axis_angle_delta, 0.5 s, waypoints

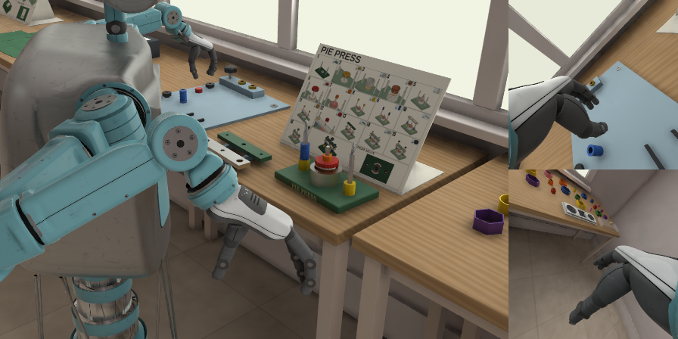R 271 -479 222, 0 0 -100, 96 -29 0, 96, tips 15 -12 123, 21 106 124, 4 106 125. L 283 720 129, 3 2 -100, -85 -52 -4, 39, tips 15 -20 124, 24 -74 126, 7 -74 125. Base. Camera 153 -1137 710, 14 89 -44, 99 -15 1

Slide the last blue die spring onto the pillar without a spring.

right position: 0.0 0.0 0.0
left position: -6.3 6.4 -4.3; rotation: 0.62 -0.37 0.69 0.6; gripper: 3.9; thumb: 0.0 0.0 0.0; index: 0.0 0.0 -0.1; middle: 0.0 0.0 0.0
base: 0.0 0.0 0.0
